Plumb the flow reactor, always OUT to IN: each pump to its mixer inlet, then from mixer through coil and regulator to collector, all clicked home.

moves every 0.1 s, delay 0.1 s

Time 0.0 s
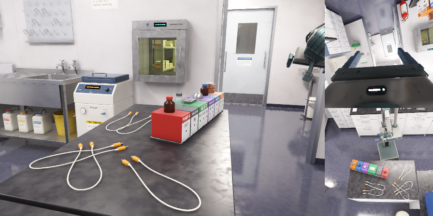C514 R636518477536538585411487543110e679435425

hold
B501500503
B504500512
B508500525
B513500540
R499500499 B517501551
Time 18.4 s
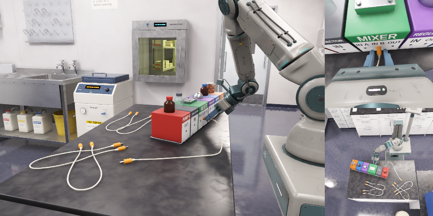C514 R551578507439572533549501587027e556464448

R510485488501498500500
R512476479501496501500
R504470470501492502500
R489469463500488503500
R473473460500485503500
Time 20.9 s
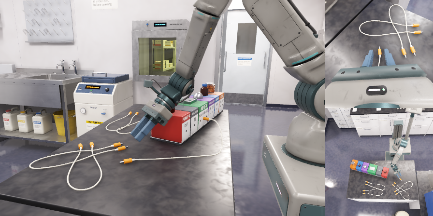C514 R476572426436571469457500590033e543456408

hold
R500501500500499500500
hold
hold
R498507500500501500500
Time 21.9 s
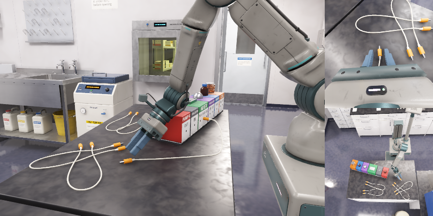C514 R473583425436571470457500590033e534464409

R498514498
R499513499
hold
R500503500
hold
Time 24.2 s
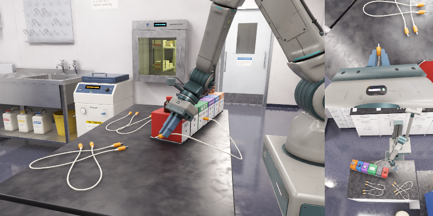C514 R502570432445578471456502590013e556448410

R551488530503503490500
R549490534503505490500e523491500
R547491536503506490500
R544494539502507490500
R542495543502508490500
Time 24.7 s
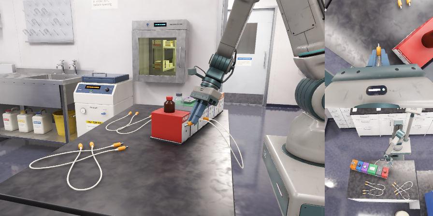C514 R527564447457587478462505593013e570442411

R540497546502509491500
R538498546502510493500
R536500548502511495500e487508518
R534501549502512497500
R532502549501513499500
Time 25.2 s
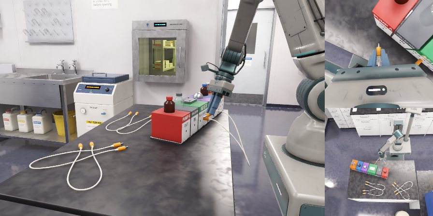C514 R547562469466593487478506597013e569443417

R531503550501513502500
R531504551501513504500e494516538
R530504550502513506500e498518540
R529505550502514509500e504519542
R529505550503514511500e510520545
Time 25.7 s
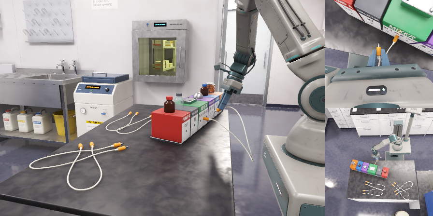C514 R562563494460592496500504600013e565450434

R530507551504514512500e514522546
R528508551504514513500
R527511550504515513500
R526513551505515513500
R525515551505515511500
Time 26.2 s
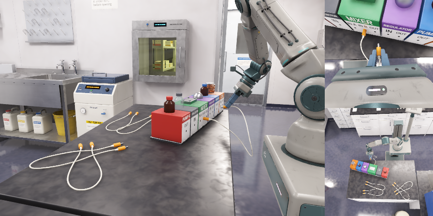C514 R577567519443581513524502597013e572462457

R523517550505515509500e518531535
R517520546503513506500e512531529
R511521540502511504500e508528524
R503518529502508502500e503521516
R498514517501505501500
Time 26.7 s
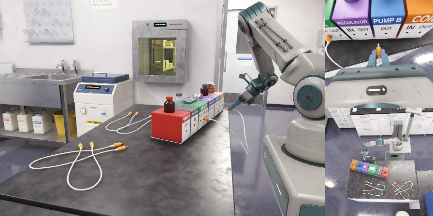C514 R587576543438572531546501589013e581477474

R495508507
hold
hold
hold
hold
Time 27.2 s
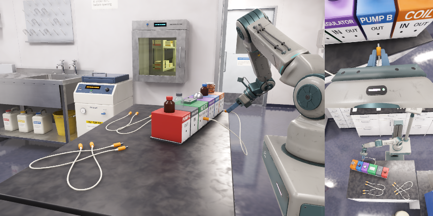C514 R587580548439571535550500587013e581480476

hold
R494498504
R489497507
R486497509
R487497508
R488498508
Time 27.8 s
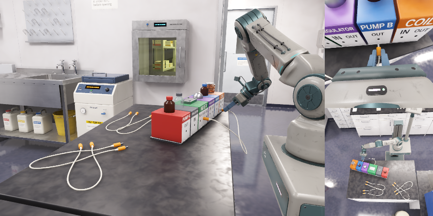C514 R583579551439571535550500587013e579481476

R488499506501500501500
R490500505
R491499505
R492499504
hold
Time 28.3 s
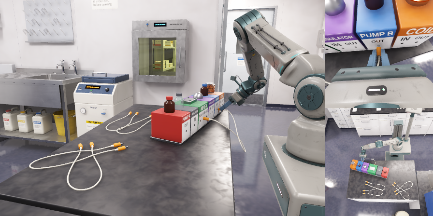C514 R579579553439571535550500587013e577481476

hold
R492499504
R488499506501500502500
R484498508502500503500
R482498510
R482498510
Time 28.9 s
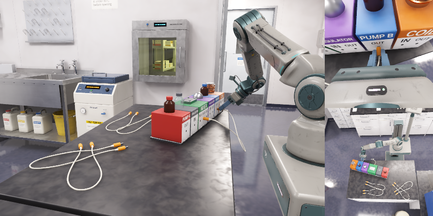C514 R578579554439571535550500587013e577481476

R485498508
hold
hold
R494499503501499502500
R501500499501499500500
R502500498
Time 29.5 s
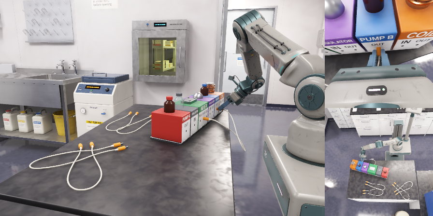C514 R577579554439571535550501587013e577481476

R502501497
R501500497
R502500498499499500500
hold
R502500498499500500500
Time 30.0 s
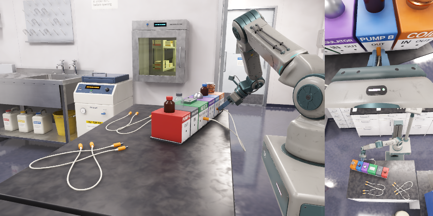C514 R577579554439571535549499587013e577481476

hold
hold
R503500498499500500514
hold
R502500499
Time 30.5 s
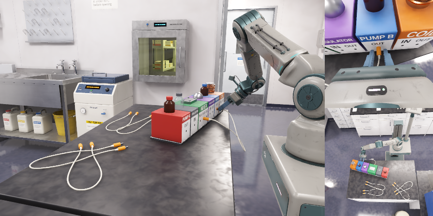C514 R578579554439571535550500587027e577481476

hold
R500498497
R505493494
R509485487500501500500e499486490
R510477478500503500500
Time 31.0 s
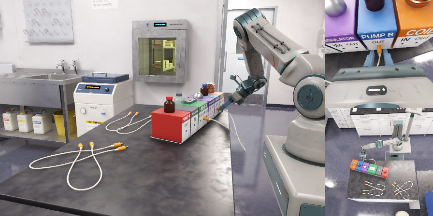C514 R579577552439571535550500587027e578480475

R501472468500506501500
R491469461499509501500
R481472457498510502500
R474475456497510502500
R470477456496510502500
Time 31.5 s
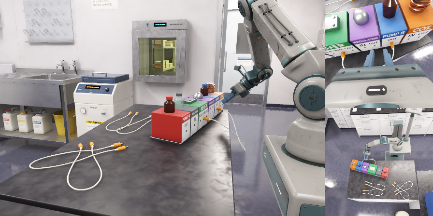C514 R576564535442570542561503579027e575463460

R469478456495509502500
R468479455494508502500
R468481456493507501500
R467481456492506500506
R466481456491505499500
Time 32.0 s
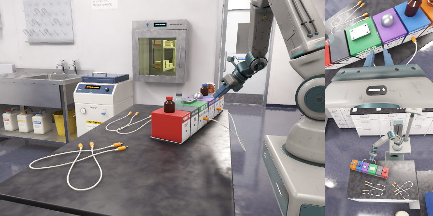C514 R560553512447573543572512569027e576446433

R465482456490505499500
R464483457490505498500
R465485460490506498500
R468487465491506497500
R470489469492506497500
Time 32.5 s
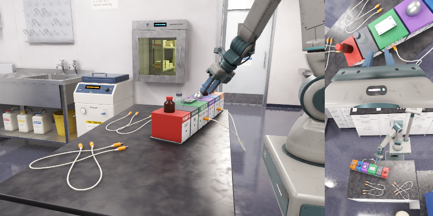C514 R543545491453581535578520559033e589437412

R471490472493507498500
R472492473494508498500
R472493475495508498500
R471494477497509498500
R470496478498511498500
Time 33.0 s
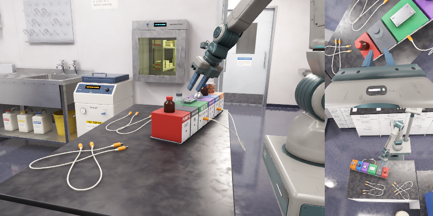C514 R528541478460586532585521547033e595435405

R469498478498512498500
R466500478499514498500
R463503477501516497500e466504487
R460506477503518497500e455508480
R458509477505519497500e447512473
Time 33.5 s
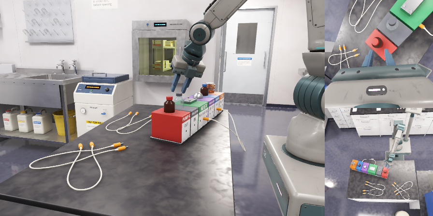C514 R512540467473588540595517526033e586436402

R460512480506520497500e444518469
R462514482506520497500e442524467
R464516484506519496500e443530467
R464517485507519496500
R465519485507518496500
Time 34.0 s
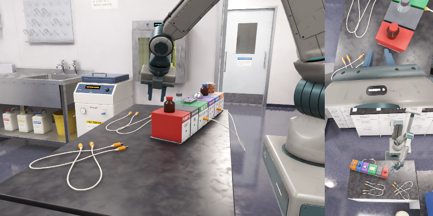C514 R492547458495584554599510495033e558446387

R465520485507518495500
R465522486507518494500
R464524487507518494500
R463528485506518494500
R462531485505518495500
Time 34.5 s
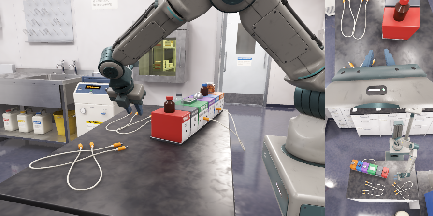C514 R474557450521576562593503464033e532470376

R465534486504516495500
R470535488503513496500
R479530491502508498500
R488523495501504500500
R495514498
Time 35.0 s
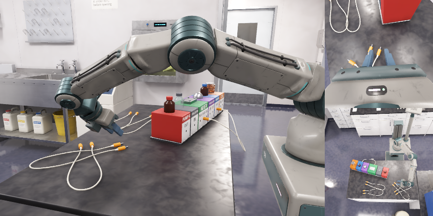C514 R459573445540570559583499444033e513500380

hold
R500501500500500500500
R500499500
hold
R500501501
R502505503
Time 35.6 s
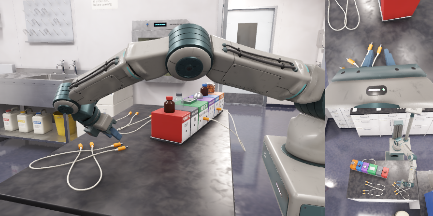C514 R459576444541570559582500443033e512504381

R503510506500501500500
R505515510500502500500
R506519512499503501500
R506518511
R505516508
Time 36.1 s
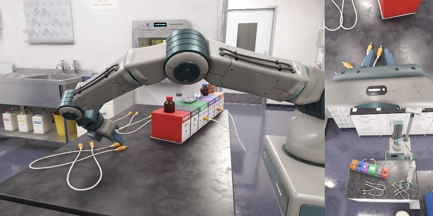C514 R461582448542570557581500441033e511506383

R503514505
R502513503
R501511502500501500500
R501510501
hold
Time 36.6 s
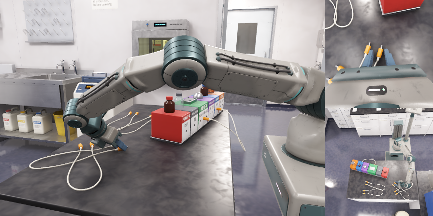C514 R462589450543570557580500440033e510510384

hold
hold
R500501500500500500468
hold
hold
hold
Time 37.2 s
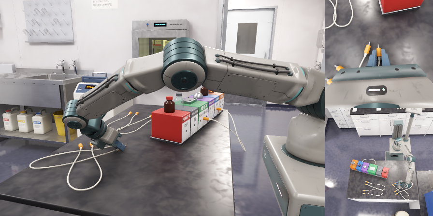C514 R462589450543570557580500440013e510511384

R501500500
R502495500
R505487499500499500500
R513475495499497501500
R524469491499495501500
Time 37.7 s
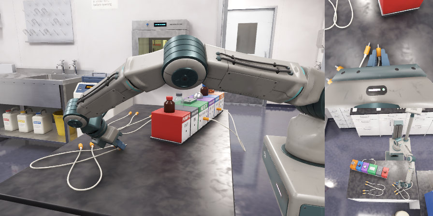C514 R463587450543570557580500440013e511508383

R535466488498493501500
R542467486497491500500
R546468486496491500500
R548470487495491500500
R549472489495491499500
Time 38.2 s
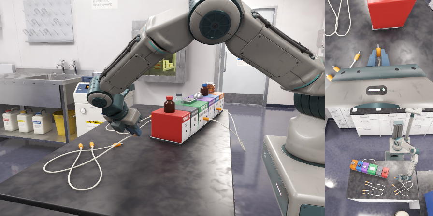C514 R480572444534573559587499451013e524482371

R549472491494491498500
R550471493493491498500
R550471497493491498500
R550472503493492497500
R549472509493492496500
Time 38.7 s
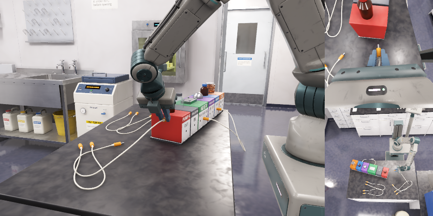C514 R505558440525579555594493467013e549456371

R547473518492492495500
R545474527493492495500
R540477536494493495500
R536481541495493495500
R532484546496492496500
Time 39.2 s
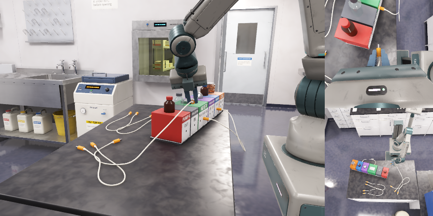C514 R528545450523584548597483482013e573440387

R530488549497491497500
R528492551498490498500
R527496552500488498500
R528502551502485500500
R529508549503483501500
